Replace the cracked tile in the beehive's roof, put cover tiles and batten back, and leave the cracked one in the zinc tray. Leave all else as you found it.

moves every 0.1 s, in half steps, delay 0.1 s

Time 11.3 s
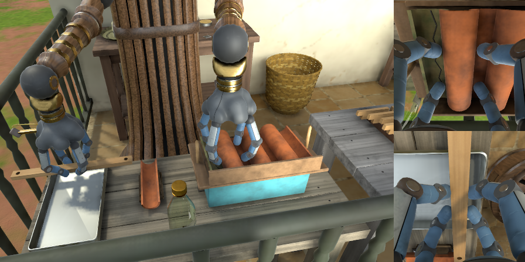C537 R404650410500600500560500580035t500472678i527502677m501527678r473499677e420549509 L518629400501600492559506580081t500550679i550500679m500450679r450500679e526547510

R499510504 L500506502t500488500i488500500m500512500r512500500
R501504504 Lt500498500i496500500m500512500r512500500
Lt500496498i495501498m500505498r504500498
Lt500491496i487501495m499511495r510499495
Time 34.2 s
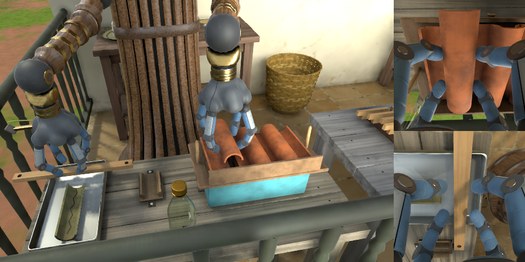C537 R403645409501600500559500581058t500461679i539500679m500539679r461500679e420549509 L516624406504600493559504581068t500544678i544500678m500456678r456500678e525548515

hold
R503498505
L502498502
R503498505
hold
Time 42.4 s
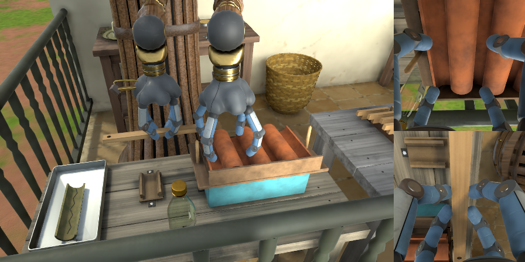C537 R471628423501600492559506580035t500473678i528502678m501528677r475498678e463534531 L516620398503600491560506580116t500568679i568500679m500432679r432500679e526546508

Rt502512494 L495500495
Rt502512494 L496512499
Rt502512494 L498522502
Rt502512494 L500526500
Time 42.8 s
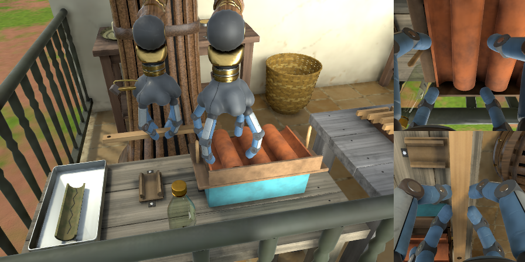C537 R471628423501600492559506580035t500473678i528502678m501528677r475498678e463534531 L516620396502600491559506581118t500569679i569500679m500431679r431500679e526546506

Rt502512494 L500522500
Rt502512494 L498514500
Rt502512494 L498506500
Rt502512494
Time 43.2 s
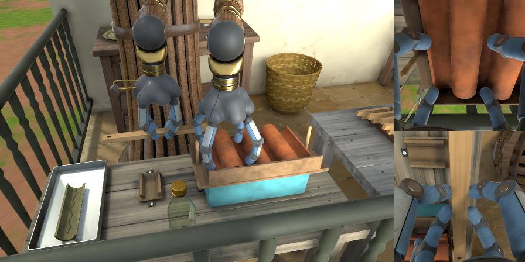C537 R471628423501600492559506580035t500473678i528502678m501528677r475498678e463534531 L516625396502600491559506581118t500569679i569500679m500431679r431500679e526545505

Rt502512494 L500500502500500500500
Rt502512494
Rt502512494
Rt502512494 L498498502
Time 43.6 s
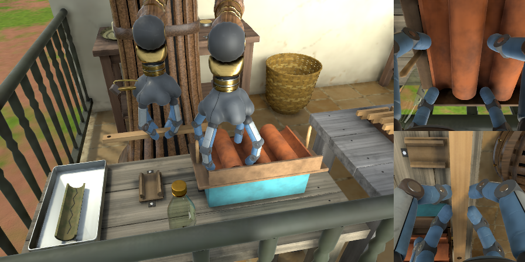C537 R471628423501600492559506580035t500473678i528502678m501528677r475498678e463534531 L516625396501600491559506580118t500569679i569500679m500431679r431500679e526545505

Rt502512494
Rt502512494 L498496502
Rt502512494 L498494502
Rt502512494 L497492504
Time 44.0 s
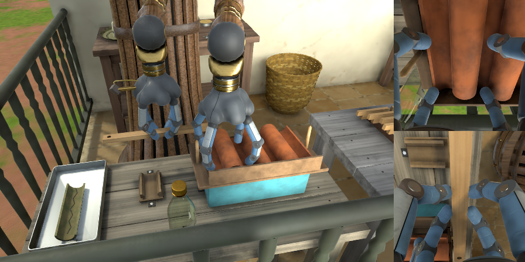C537 R471628423501600492559506580035t500473678i528502678m501528677r475498678e463534531 L516625396502600491559506581118t500569679i569500679m500431679r431500679e526545505

Rt502512494 L497490504
Rt502512494 L500488502
R499498496t502512494 L503476505
R498498489t502512494 L509464506
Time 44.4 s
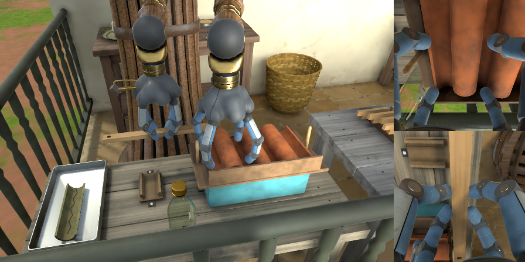C537 R471628423501600492559506580035t500473678i528502678m501528677r475498678e463534531 L516623396502600491559506581118t500569679i569500679m500431679r431500679e526546506

R496498487t502512494 L511468506
R499496484t502512494 L511478506
R499496484t502512494 L507488503
R498498487t502512494
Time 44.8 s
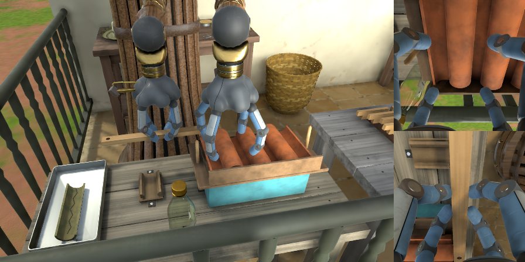C537 R471628420501600492559506580035t500473678i528502678m501528677r475499678e463534528 L518617397502600491559506581118t500569679i569500679m500431679r431500679e526546507

R497498493t502512494 L498498502
Rt502512494
R497498506t502512494
R498498512t502512494e505496505
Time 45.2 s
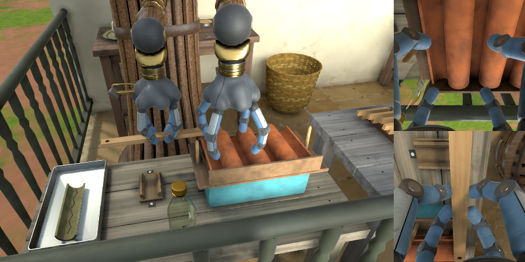C537 R471628418501600492559506580035t500473678i528502678m501528677r475499678e463534526 L519617397502600491559506581118t500569679i569500679m500431679r431500679e527546507

R497498516t502512494
R497498516t502512494
R496500511t502512494
Rt502512494
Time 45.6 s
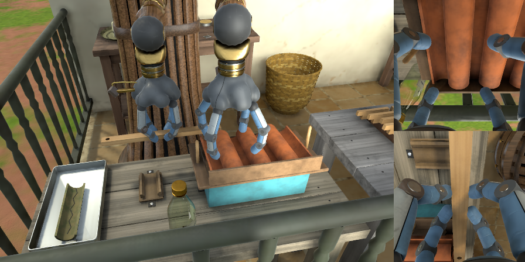C537 R471628421501600492559506580035t500473678i528502678m501528677r475498678e463534528 L519617397502600491559506581118t500569679i569500679m500431679r431500679e527546507

Rt502512494
Rt502512494
Rt502512494
Rt502512494
Rt502512494
Rt502512494 L496498501
Rt502512494
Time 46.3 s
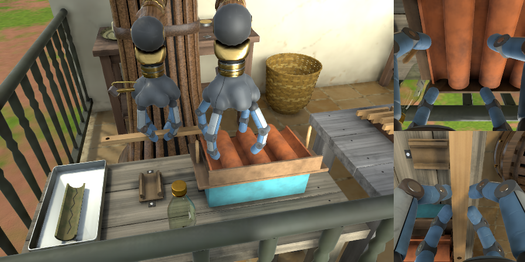C537 R471628421501600492559506580035t500473678i528502678m501528677r475498678e463534529 L518617397502600491559506581118t500569679i569500679m500431679r431500679e527546507

Rt502512494
Rt502512494
Rt502512494
Rt502512494 L499494504
Rt502512494 L501484506
Rt502512494 L509476516
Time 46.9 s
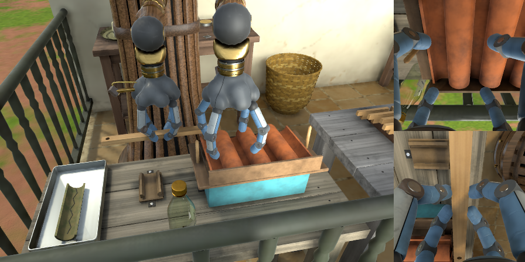C537 R471628421501600492559506580035t500473678i528502678m501528677r475498678e463534529 L518616397502600491559506581118t500569679i569500679m500431679r431500679e527546507

Rt502512494 L526470535
Rt502512494 L542472557t500496500i496500500m500504500r504500500
Rt502512494 L557482574i495500500m500505500r505500500
R500492502t502512494 L568490582t500499500i499500500m500501500r501500500
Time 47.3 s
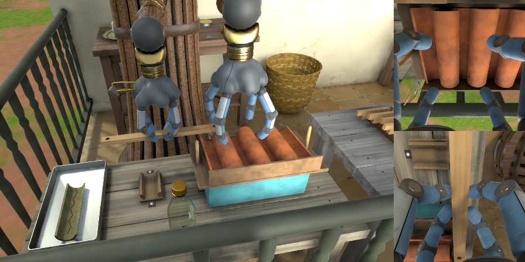C537 R471628421501600492559506580035t500473678i528502678m501528677r475498678e463534529 L525610406501600491559507580114t500567679i567500679m500433679r433500679e526548515

R500482502t502512494 L570492582t500498500i497500500m500503500r503500500
R500464502t502512494 L570492582t500499500i499500500m500501500r501500500
R500438500t502512494e517490505 L570492584
R509424498t502512494e526484503 L570492584
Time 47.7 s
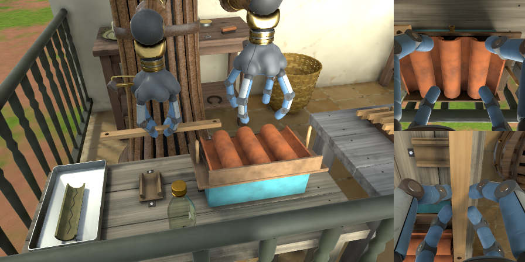C537 R471620421501600492559506580035t500473678i528502678m501528677r475498678e465533530 L543608426501600491559507580110t500565679i565500679m500435679r435500679e523551534

R532430492t502512494e530480491 L568492582
R558448484t502512494e534476480 L568492582
R584470477t502512494e540472469 L568492582502502500500
R601486474t502512494e544468461 L568492582
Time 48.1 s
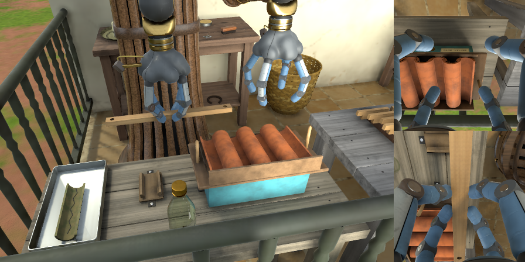C537 R480609419501600492559506580035t500473678i528502678m501528677r475498678e470529529 L556607441501600491559507580110t500565679i565500679m500435679r435500679e521551544

R605492473t502512494e543466457 L570492582
R605492473t502512494e541464455 L566492580
R605492473t502512494e541462453 L558492572
R605492473t502512494e538460448 L546492558
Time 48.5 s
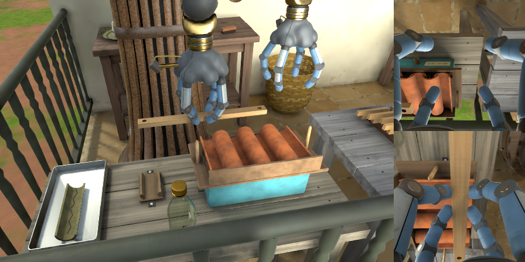C537 R507608411500600492559506580035t500473678i528502678m501528677r475498678e482520517 L573605460500600491560507580110t500565679i565500679m500435679r435500679e516550554

R607492473t502512494e535458444 L529494540
R602496475t502512494e530458440 L516496523
R588506478t502512494e522462439
R566516484t502512494
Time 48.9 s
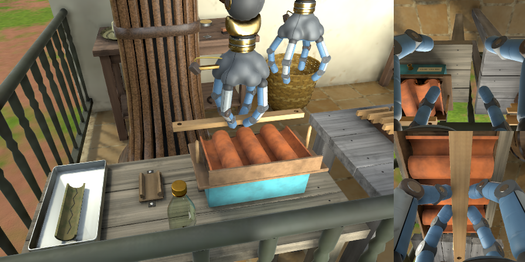C537 R527607406500600492559506580035t500473678i528502678m501528677r475498678e487513507 L578605466501600491560507580110t500565679i565500679m500435679r435500679e515550555

R536522491t502512494 L498498502
R513520498t502512494
R502510502t502512494
Rt502512494
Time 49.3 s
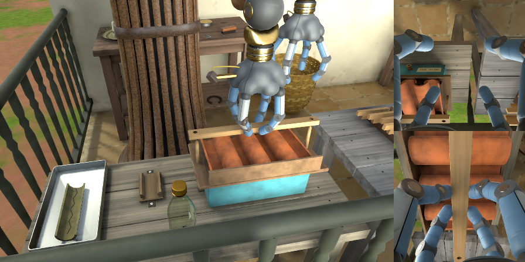C537 R534612404501600492559506580035t500473678i528502678m501528677r475498678e488509498 L578605466501600491560506580110t500565679i565500679m500435679r435500679e515550555

Rt502512494
Rt502512494
Rt502512494
Rt502512494
Rt502512494 Le513502505
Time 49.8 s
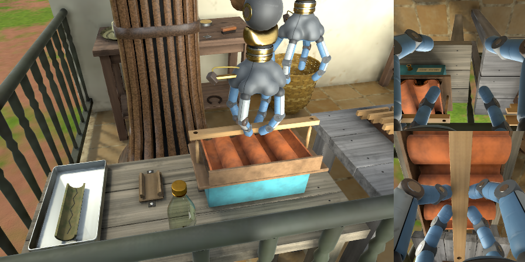C537 R534612404501600492559506580035t500473678i528502678m501528677r475498678e488509498 L578605466501600491560506580110t500565679i565500679m500435679r435500679e515550555

Rt502512494
Rt502512494 Le517500507
Rt502512494
Rt502512494 Le519500508
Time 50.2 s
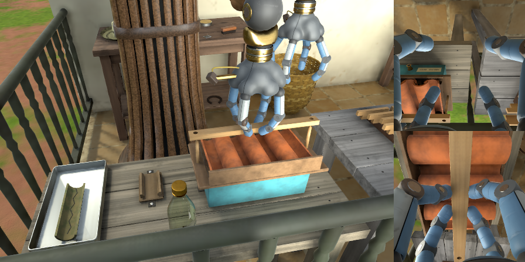C537 R534612404501600492559506580035t500473678i528502678m501528677r475498678e488510498 L578605466501600491560506580110t500565679i565500679m500435679r435500679e518550557

Rt502512494
Rt502512494 Le519498508
Rt502512494
Rt502512494 Le519498508
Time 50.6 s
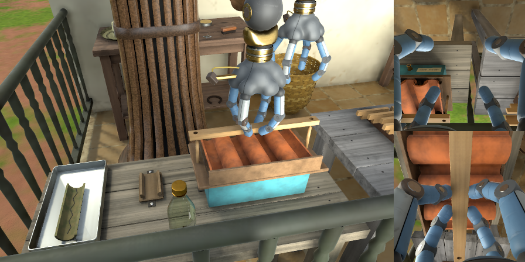C537 R534612404501600492559506580035t500473678i528502678m501528677r475498678e488510498 L578605466501600491560506580110t500565679i565500679m500435679r435500679e521549559

Rt502512494
Rt502512494 Le519500508
Rt502512494 Le523500508
Rt502512494 Le521498508
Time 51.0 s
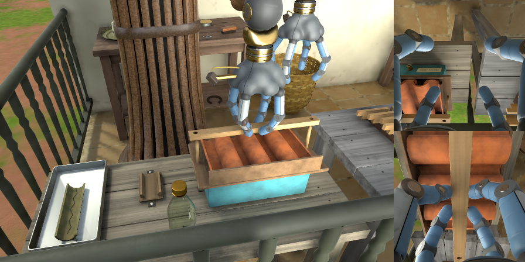C537 R534612404501600492559506580035t500473678i528502678m501528677r475498678e488510498 L578605466501600492560506580110t500565679i565500679m500435679r435500679e525549561

Rt502512494 L496500501498500500500t500496500i496500500m500504500r504500500
Rt502512494 L486504497496500499500t500490500i491500500m500510500r509500500e507496516
Rt502512494 L472510495490500498500t500488500i488500500m500512500r512500500
Rt502512494 L455520490482500497500t500497499i495500499m500505499r505500499
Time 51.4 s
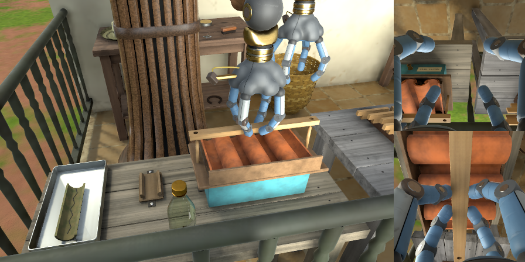C537 R534612404501600492559506580035t500473678i528502678m501528677r475498678e488509498 L577605466501600490560507580102t500560679i561500679m500439679r439500679e528548564

Rt502512494 L436530484474500495500t500499500i499500500m500501500r501500500
Rt502512494 L421536477469500494500t500498500i497500500m500503500r503500500
Rt502512494 L411542475464500495500t500494499i493500499m500508499r507500499
Rt502512494 L407544474464500495500t500499500i500500501m500501500r500500501
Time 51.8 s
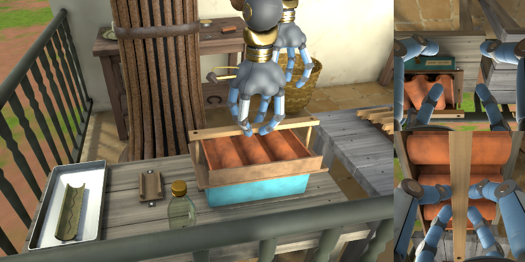C537 R534612404501600492559506580035t500473678i528502678m501528677r475498678e488509498 L562613460505596471560520577088t500554679i554500679m500446679r446500679e526543582

R498500502t502512494 L408544472462500495500t500499500i499500500m500502500r501500500
R502504502t502512494 L408544472462500495500t500501501m500498501r499500501
R504510503t502512494 L409544473462500495500i499500500
R502514502t502512494 L409546473462500495500
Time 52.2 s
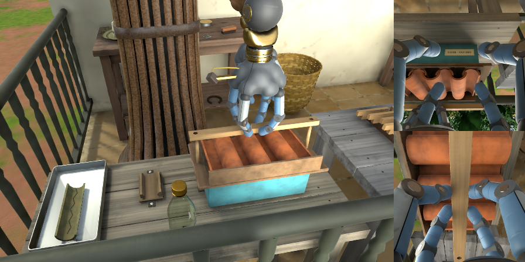C537 R535613404501600492559506580035t500473678i528502678m501528677r475498678e488509497 L543623453509585447561537570084t500552679i552500679m500448679r448500679e521539591

R498518502t502512494 L411546473462500495500
R496518499t502512494 L420540469464500495500
R496520499t502512494 L436534461468500496500
R498522500t502512494 L456526453480500498500
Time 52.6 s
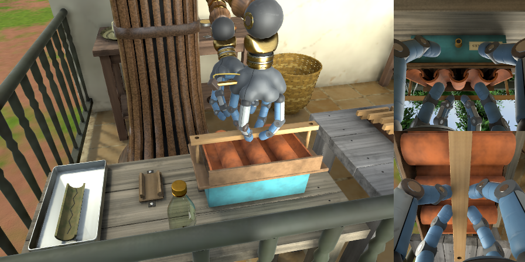C537 R535617404501600492559506580035t500473678i528502678m501528677r475499678e486510495 L528631447512570429562550560085t500552679i552500679m500448679r448500679e513538591

R500524500t502512494 L477518451
R500520500t502512494 L492510458498502500500
R498512502t501508496i488496495m496490496r510504495 L499506475
Rt500502499i497498499m498498499r502502499 L498500489
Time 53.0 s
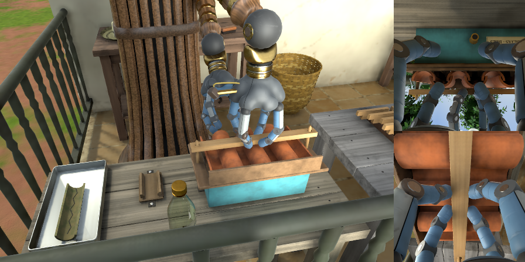C537 R535623403501600492559506580035t500473678i528502678m501528677r475498678e484511491 L522635435512563423563555555085t500552679i552500679m500448679r448500679e507542581

R495500503t500499500i501500500m500501500r499500500 L498498500
Rt500498500i501499500m499501500r498500500
Rt500498500i502499500m499502500r498501500
Rt500498500i502499500m499503500r497501500
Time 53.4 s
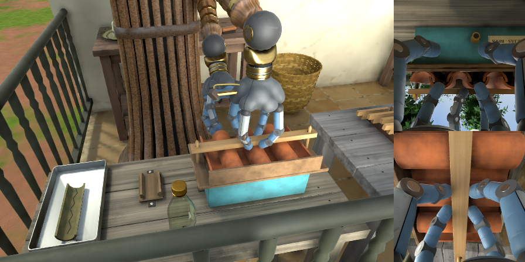C537 R535623403501600492559506580039t500471678i530503678m503530678r473497678e484511491 L522635435512563423563555555085t500552679i552500679m500448679r448500679e508542581

R498500502t500493500i507498500m498508500r490502501
Rt500489500i511498500m498512501r485502501
Rt500492500i508498500m498508501r484502501
Rm499503501r494501501
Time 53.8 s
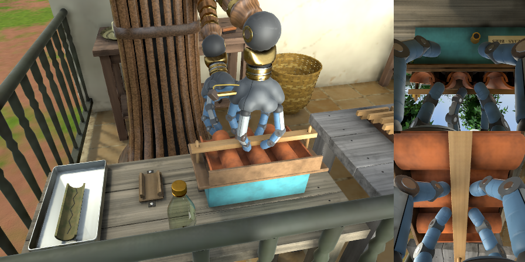C537 R535623403501600492559506580057t500462678i538501678m501539678r463499678e484511491 L522636435512563423563555555085t500552679i552500679m500448679r448500679e508542581

R498494502i500500501r500500501
R498486502
R497476504t500497501i503500500m500502500r499500500e512494514
R493462507i503500500e515494527
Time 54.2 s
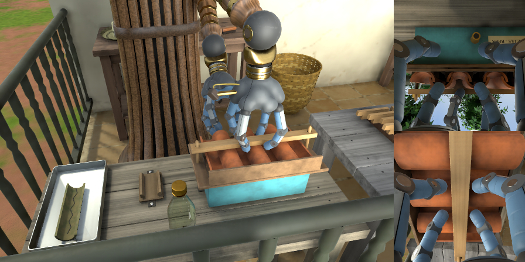C537 R535622403501600492559506580060t500460678i540500679m500540679r459500679e485511492 L522635435512563423563555555085t500552679i552500679m500448679r448500679e508542581

R486446508t500496500i504500500m500504500r496500500e515496539
R476430508t500492500i508500500m500508500r492500500e514496545
R470424509t500487500i513500500m500513500r487500500e511496547
R470430509500500500500t500484500i517500500m500517500r484500500e511494539
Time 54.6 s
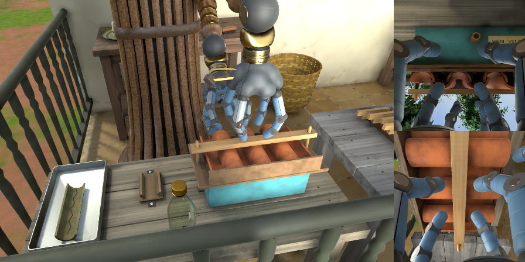C537 R532609405502600491559506580074t500453679i546500679m500546679r453500679e489510504 L522635435512563423563555555085t500552679i552500679m500448679r448500679e508542581

R474444507t500483500i518500500m500518500r482500500e509494526
R483462505t500487500i513500500m500514500r486500500e508494514
R489478504t500493500i508500500
R495490503
